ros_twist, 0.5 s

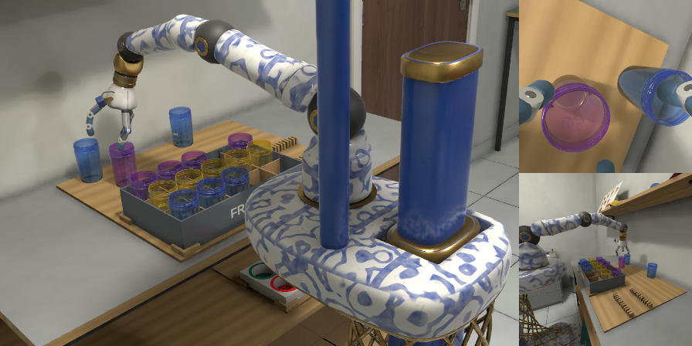R 758 92 152, 21 27 -94, 97 -17 17, 92, tips 0 -54 147, 47 27 147, -47 27 147. Base. Camera -713 924 803, 66 -61 -43, -70 -72 -5

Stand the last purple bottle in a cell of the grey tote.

twist: {linear: {x: -0.001, y: 0.002, z: -0.058}, angular: {x: 0.00, y: 0.00, z: 0.00}}
gripper: {position: 0.072}
thumb: {thumb_x: 0.000, thumb_y: 0.025, thumb_z: 0.000}
index: {index_x: -0.019, index_y: -0.012, index_z: 0.000}
middle: {middle_x: 0.021, middle_y: -0.012, middle_z: 0.000}
cmd_vel: {linear: {x: 0.000, y: 0.000}, angular: {z: 0.000}}
